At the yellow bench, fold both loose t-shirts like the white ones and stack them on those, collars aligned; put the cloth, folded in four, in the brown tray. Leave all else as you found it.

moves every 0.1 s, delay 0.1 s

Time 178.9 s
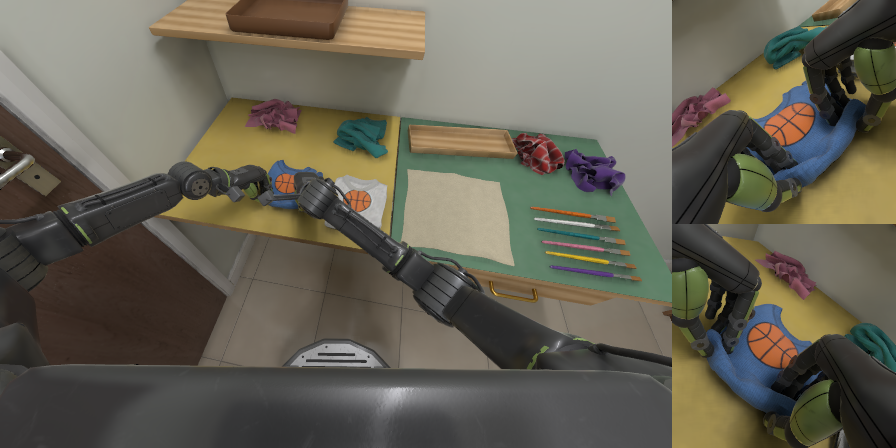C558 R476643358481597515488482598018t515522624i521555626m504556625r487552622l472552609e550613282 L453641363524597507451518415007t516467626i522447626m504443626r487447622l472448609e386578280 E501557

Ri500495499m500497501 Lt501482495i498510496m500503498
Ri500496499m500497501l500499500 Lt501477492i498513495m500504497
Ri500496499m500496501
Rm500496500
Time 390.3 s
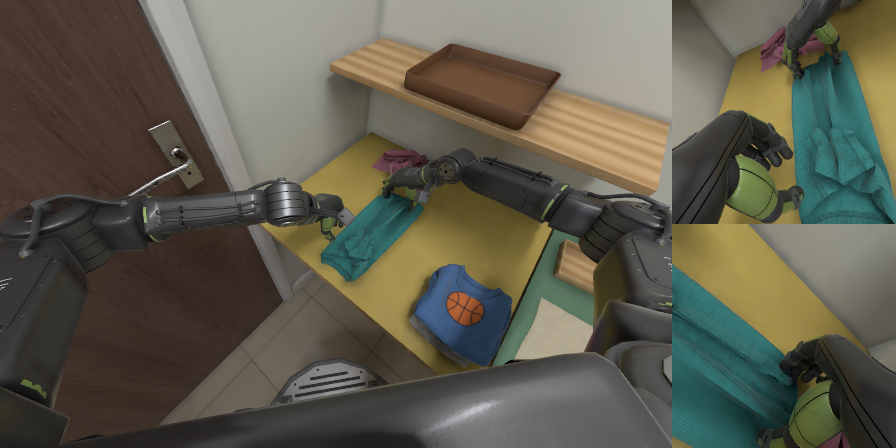C555 R548645373506600507425500567068t515505625i521588626m504588626r488589621l472589609e605577295 L500629337516599494463500407030t515476624i521430625m504431625r488430622l472428610e410572294 E492554

R497499501t500512500i500489500m500488500r500487500l500490500
R497499502i500489500m500488500r500487500
R497498502t500511500i500488500m500487500r500488500
R497498501t500510500i500488500m500488500r500489500l500493499
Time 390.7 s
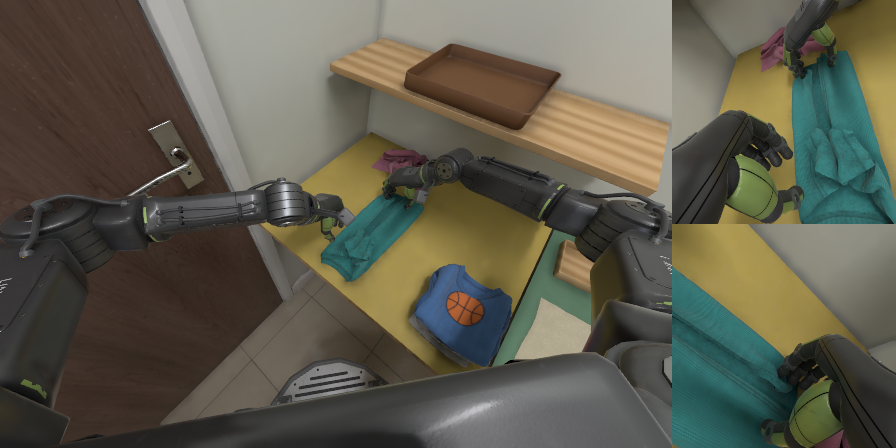C555 R547645374506600507425500567047t515516625i521578626m504576626r488576621l473579610e605577296 L500629337516599494463500407030t515476624i521430625m504431625r488430622l472428610e410572294 E492554

R497498501t500509500i500494500m500494500r500496500l500490500
R497499501t500503500i500494500m500496500r500496500l500495500
R496499501t500504500l500495500
R496498501t500503499i500496499m500497499r500492500l500493500
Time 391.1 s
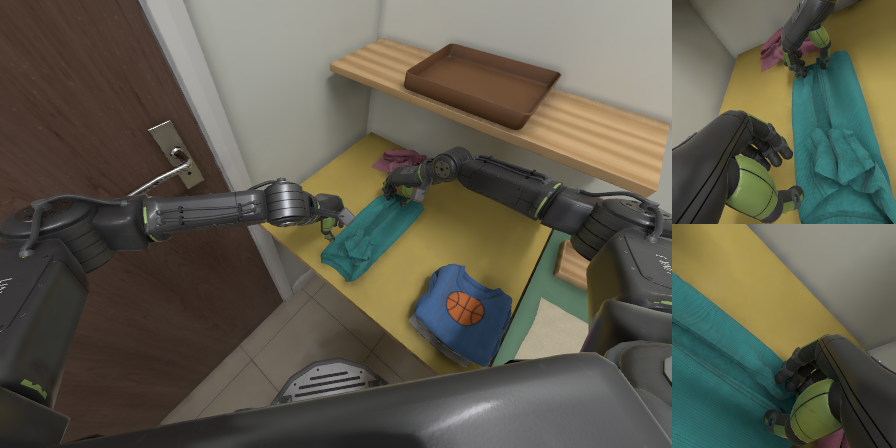C555 R546645375506600507425500567029t515524625i521568626m504568626r488569621l472571609e604578297 L500629337516599494463500407030t515476624i521430625m504431625r488430622l472428610e410572294 E492554

R497498501t501511497i500494498m501495498r500492500l500491500
R498499501t501513496i499492498m501494498
R497499501t500509498i500495499m500496499
R497498501t500502500i500498500m500499500
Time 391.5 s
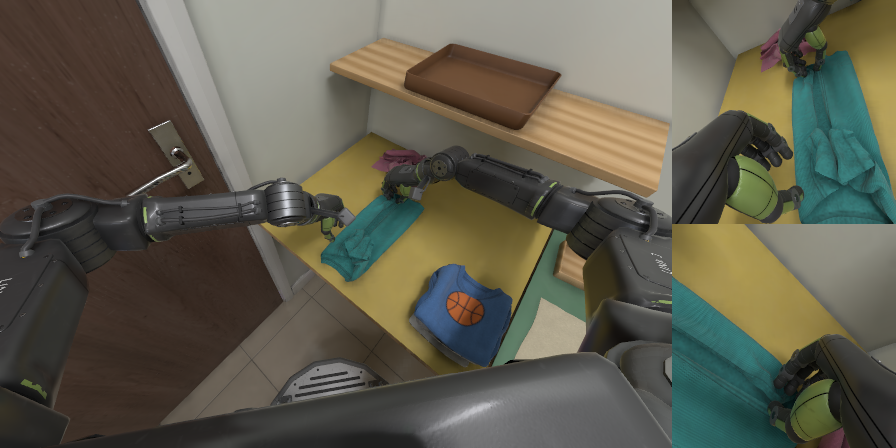C555 R545645376506600507425500567011t516535622i521561624m504562624r488561621l472563609e603578297 L500629337516599494463500407030t515476624i521430625m504431625r488430622l472428610e410572294 E492554

R497498501t499491503i500506502m500505502r500506500l500506500
R497498501
R497499501i500505501m500504501
R498499500r500502500l500502500
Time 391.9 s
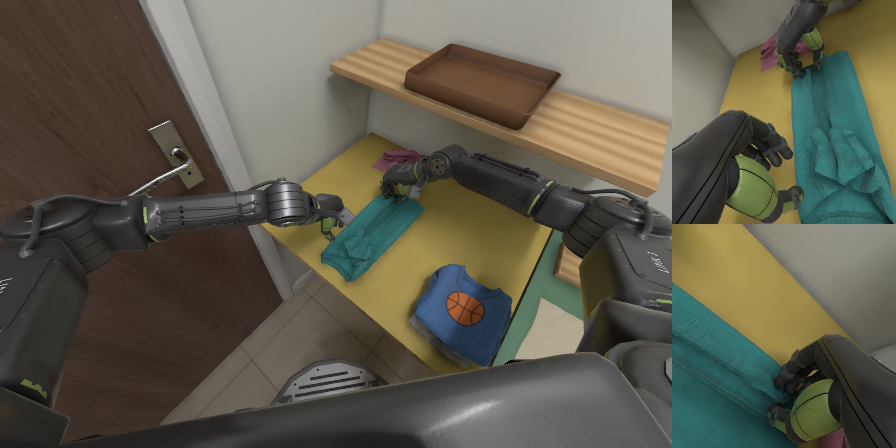C555 R544645377506600507425500567021t515529624i521565626m504566626r488565621l472567609e601578298 L500629337516599494463500407030t515476624i521430625m504431625r488430622l472428610e410572294 E492554

hold
Rt500499500
Ri500501500r500501500l500501500
R499494498503501501500t500493500i500507500m500507500r500507500l500507500
R500488497507502504500t500493500
R500483495509503506500
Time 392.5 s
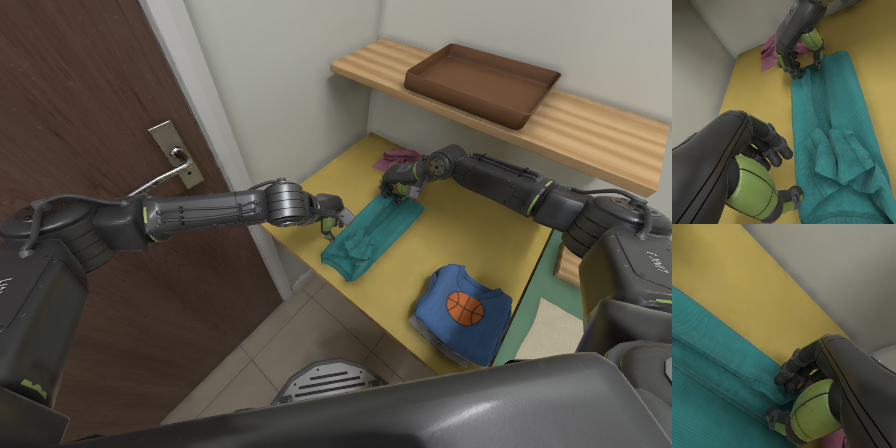C555 R544644377505600508426498567026t515526624i521568625m504568625r488568621l472570609e602578298 L500629337516599494463500407030t515476624i521430625m504431625r488430622l472428610e410572294 E492554

R500482495510504506500
R498486489507506504500
R495489481501510503500
R493491477497513502500
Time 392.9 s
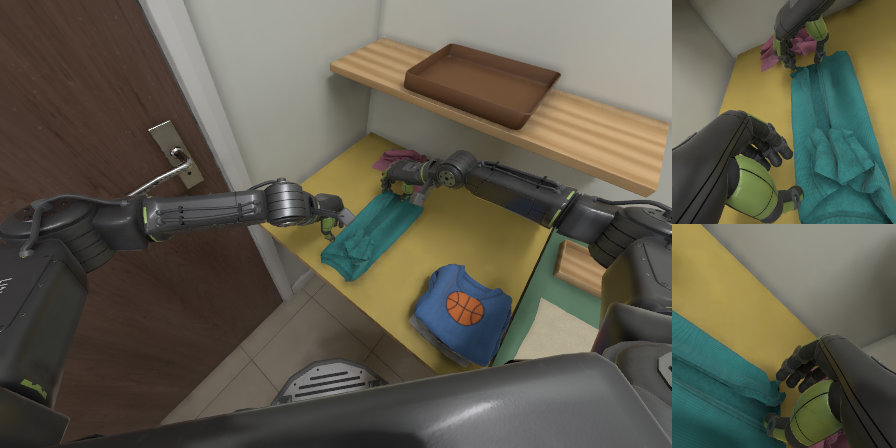C555 R544638375498598521431484571037t515521624i521573625m504573625r487573621l472575609e609577292 L500629337516599494463500407030t515476624i521430625m504431625r488430622l472428610e410572294 E492554

R493491476497514502500
R494491476497514502500
R494491476497514502500
R493492476497514502500
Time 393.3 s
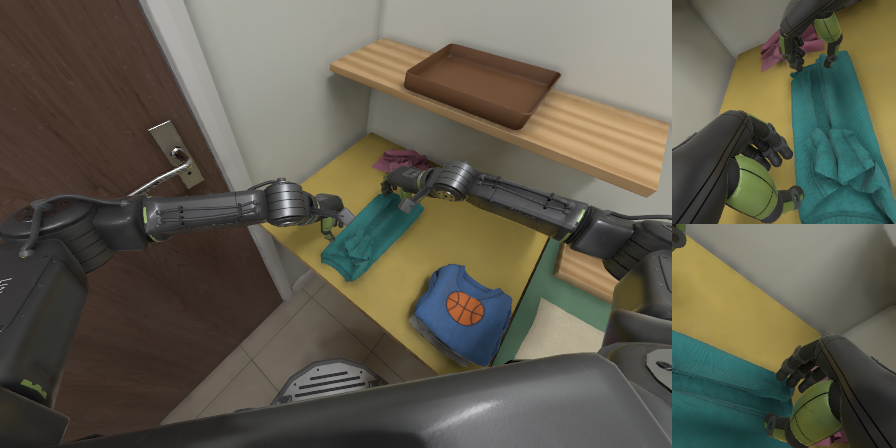C555 R541634365499598518447485584038t515521624i521573625m504573625r487573621l472575609e612579287 L500629337516599494463500407030t515476624i521430625m504431625r488430622l472428610e410572294 E492554

R493492476497514502500
R493492476496514502500
R493491476496514502500
R493491476497513501500
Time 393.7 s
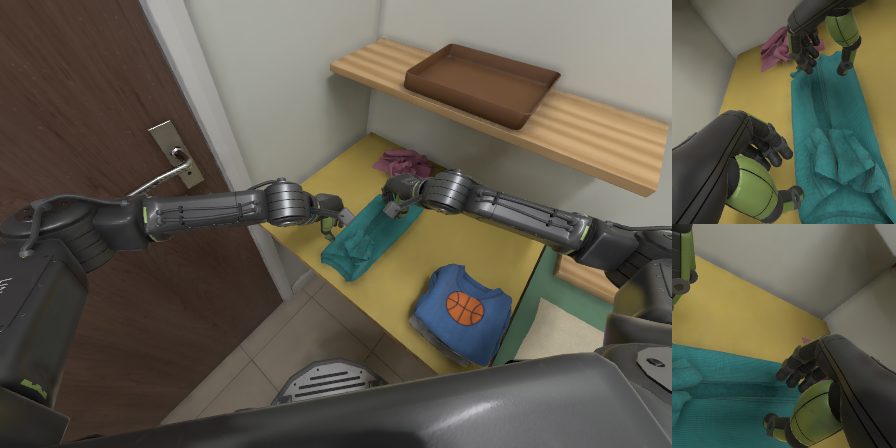C555 R538631354499599513467487594038t515521624i521573625m504573625r487573621l472575609e612581285 L500629337516599494463500407030t515476624i521430625m504431625r488430622l472428610e410572294 E492554

R493492476497513501500e496503504
R495494482497510501500
hold
R499498498
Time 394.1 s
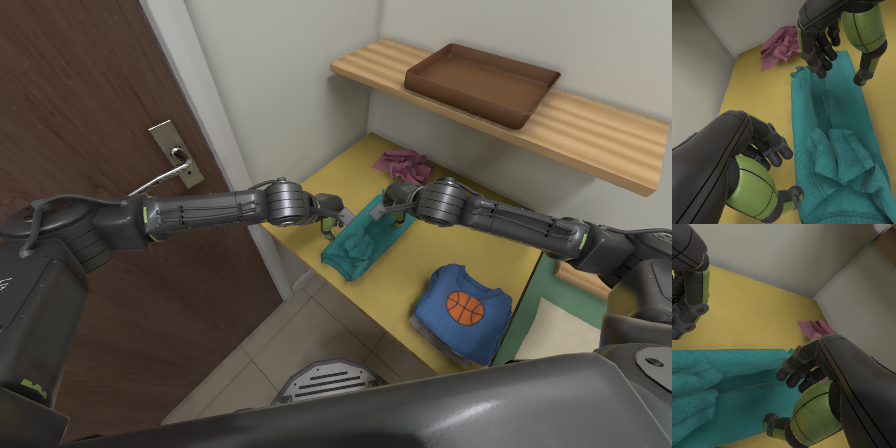C554 R536628345499600509485491599038t515521624i521573625m504573625r487573621l472575609e611583286 L500629337516599494463500407030t515476624i521430625m504431625r488430622l472428610e410572294 E492554

R499499499500500500500
R499499499
hold
R497499500 L497499499
R494499501500499500500 L494499500 B499498497
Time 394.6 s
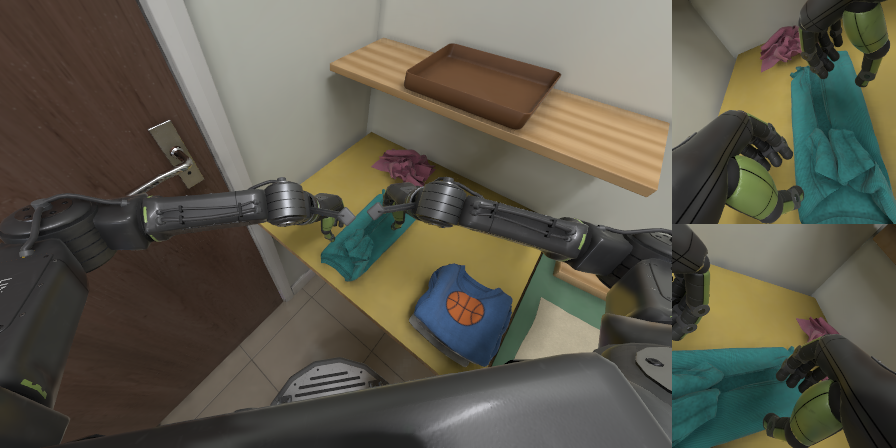C555 R536628345499600509486491599038t515521624i521573625m504573625r487573621l472575609e611583286 L500629337516599494463500407030t515476624i521430625m504431625r488430622l472428610e410572294 E492554

R490499502 L490499501500499500500 B497495494
R486498503500498500500 L487499502500498500500 B496493492
R483498505 L483498502500498500500 B495492491
R479499506501498500500 L480499502500498500500 B494490488
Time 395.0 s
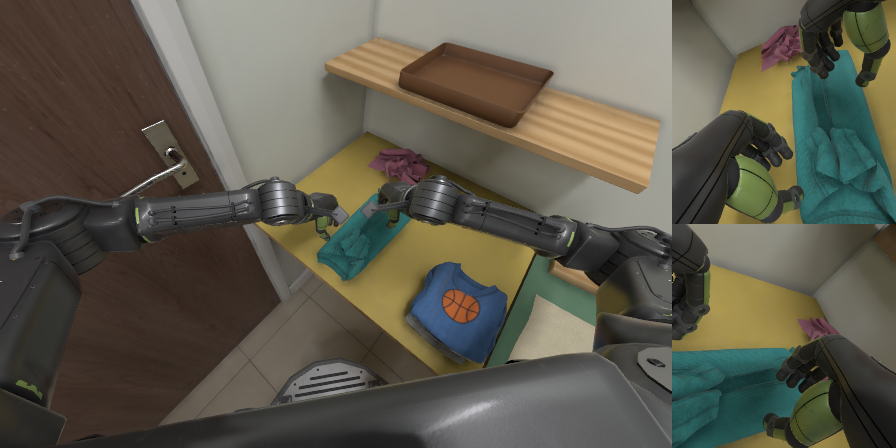C555 R532628346499600508484492598038t515521624i521573625m504573625r487573621l472575609e608584289 L496629338516599494465500406030t515476624i521430625m504431625r488430622l472428610e407572292 E492554

R476499506501497500500 L476499503500497500500 B493489486
R475499507500497500500 L475499503500497500500 B493488486
R473499507500497500500 L474499503500497500500e484494490 B492487485
R472499507500497500500 L474500503500497500500 B492487485
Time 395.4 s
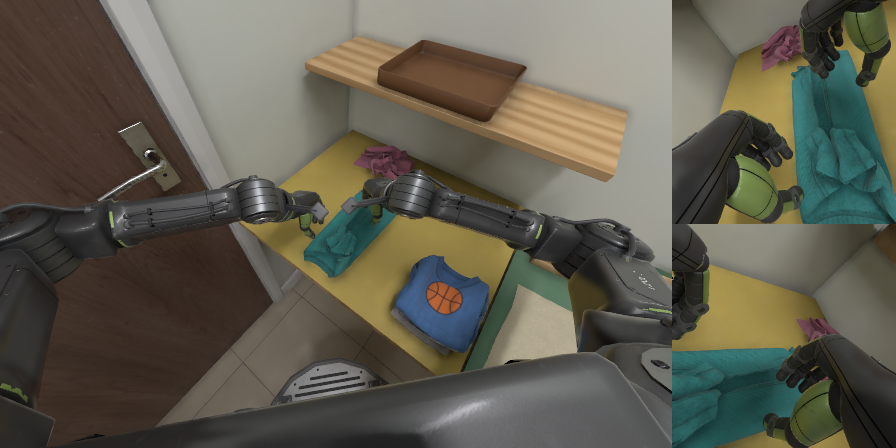C555 R522628349498600508481491598038t515521624i521573625m504573625r487573621l472575609e600588295 L486629340516599495468500405030t515476624i521430625m504431625r488430622l472428610e400571288 E492554

R473498506500497500500 L474499503500497500500 B492488485
R475498505501497500500 L476499502500497500500 B493488486
R476499504501497500500 L477499501500497500500 B493489486
R479499504500498500500 L480499501500498500500 B494490488
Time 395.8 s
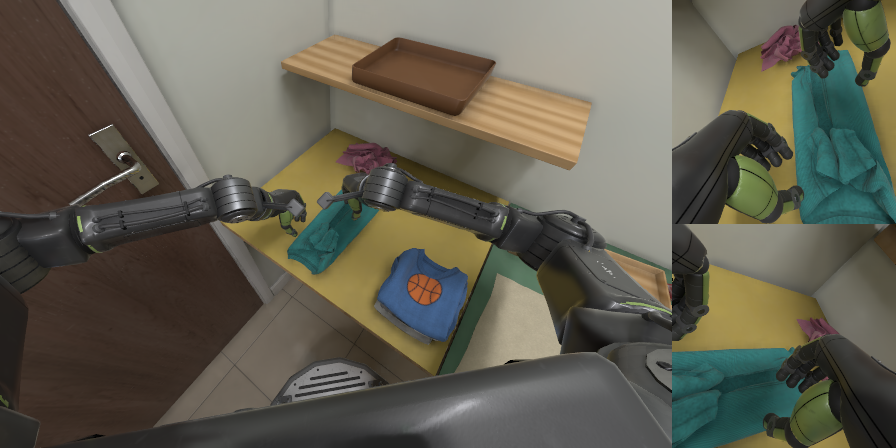C555 R510628353498600509476491597038t515521624i521573625m504573625r487573621l472575609e590590300 L475629341517598496473500404030t515476624i521430625m504431625r488430622l472428610e393569283 E492554

R482499503500498500500e486498508 L483499501500498500500 B495492490
R486499502 L487499501 B497494493
R491499501500499500500 L491499500500499500500 B498496495
R495499500
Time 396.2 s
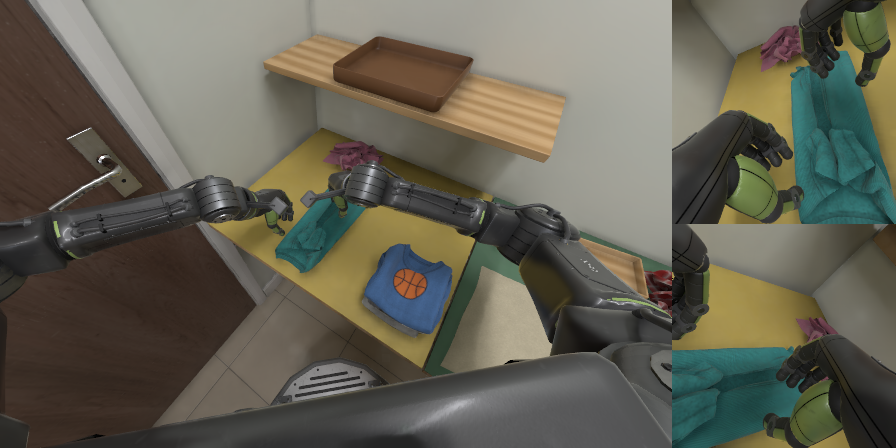C554 R502628355498600509473491596038t515521624i521573625m504573625r487573621l472575609e583591304 L468629342517598496475500403030t515476624i521430625m504431625r488430622l472428610e389569280 E492554

R498499499 L497499498 B499499498
R496498497 L496499496501499500500 B500499497
R494498496500499501500 L495499495 B501499495
R492499497500498501500 L494499495500499500500 B502499493
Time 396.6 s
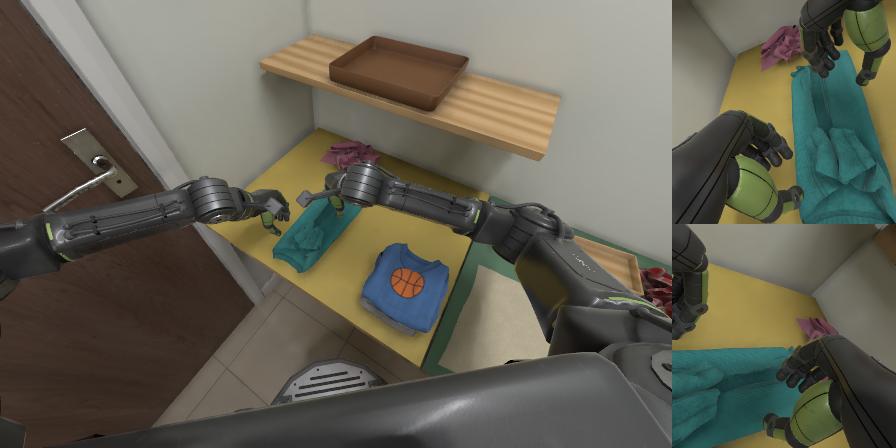C555 R500628354498600508473491596038t515521624i521573625m504573625r487573621l472575609e582591304 L466629342517598497477501403030t515476624i521430625m504431625r488430622l472428610e388569278 E492554

R490500497500498500500 L491499494500498500500 B502498490
R487499496500497500500 L488499493500497501500 B503498488
R486498495500497500500 L487499491500497501500 B504497486
R483499494500497500500 L485499490500497500500e489495488 B504497484
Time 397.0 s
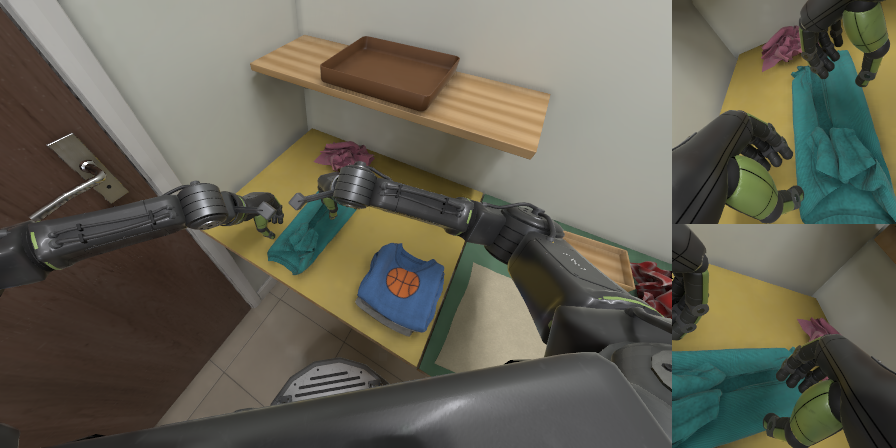C555 R496628353497600508469492595038t515521624i521573625m504573625r487573621l472575609e579592305 L462629340517599497480501402030t515476624i521430625m504431625r488430622l472428610e385569275 E492554

R482499493501496500500 L483499489500496500500 B504497482
R481499492501496500500 L483498488500496500500 B504496481
R479499492500496500500 L481499486500496500500 B504496479
R479499491500496500500 L481499486500496500500 B505496478
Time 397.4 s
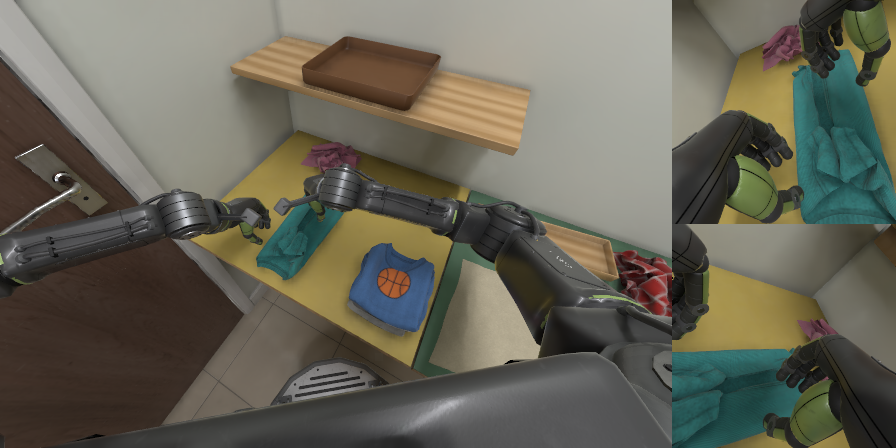C555 R487628350497600508464491593038t515521624i521573625m504573625r487573621l472575609e573592307 L454629335517599498485501401030t515476624i521430625m504431625r488430622l472428610e380567268 E492554

R478499490500495500500e483499504 L481499486499496500500 B505496478
R477499490500495500500e483498504 L480499485499495500500 B505495478
R478499490500495501500 L480499484500495500500 B505495477
R478499489500496501500 L481499483500495500500 B505496477
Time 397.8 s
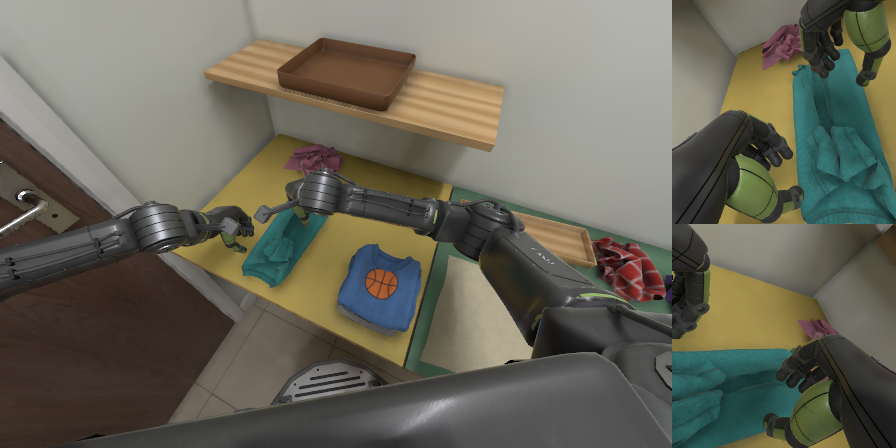C555 R477628347497600508457492590038t515521624i521573625m504573625r487573621l472575609e565592308 L445629329517598499492500400030t515476624i521430625m504431625r488430622l472428610e375566259 E492554

R479499488500496500500 L482499484500496500500 B505496477
R479498488500495500500 L482499484500496501500 B505496478
R480498489500495500500 L483499484500496501500 B505496479
R482499489500496500500 L485499485500496500500 B505496480
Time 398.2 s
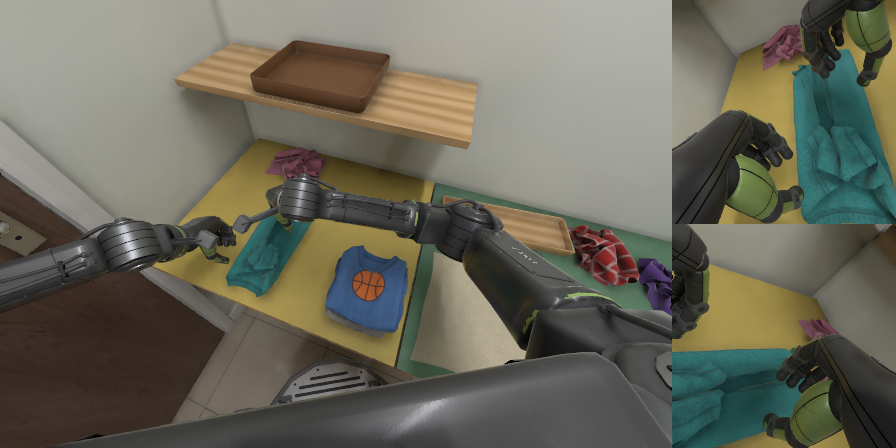C554 R467628342496600507451491587038t515521624i521573625m504573625r487573621l472575609e557593309 L436629322517599501499501400030t515476624i521430625m504431625r488430622l472428610e371564249 E492554

R484499490500497500500 L486498486500496500500 B504496482
R485499490500497501500 L488498487500497500500 B503497483
R487499490500497501500e489498501 L489499487500497500500 B503497485
R489499491500497500500 L491499488500497500500 B503498487
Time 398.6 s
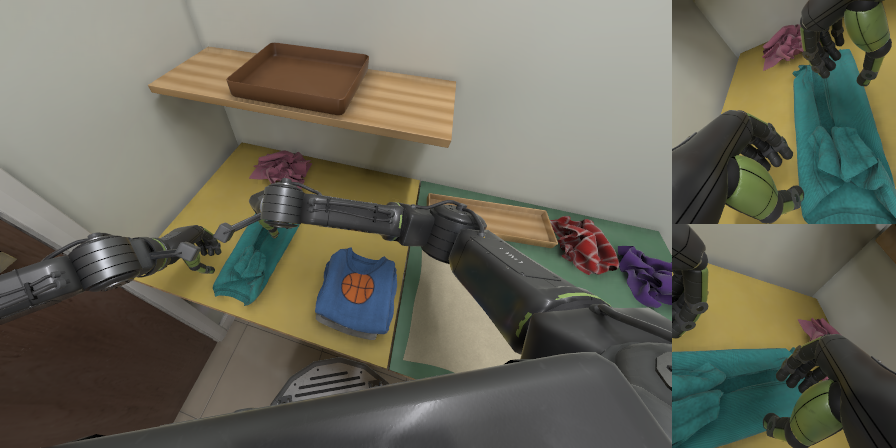C555 R459628338495600507447492584038t515521624i521573625m504573625r487573621l472575609e551594308 L430629316517599502505501400030t515476624i521430625m504431625r488430622l472428610e368562240 E492554

R491498494500498500500 L493499491500498500500 B503498489
R493499495500498500500 L495499493500499500500 B502498491
R496499496 L496499495 B502499494
R498499497 L499499496500499501500 B501500497
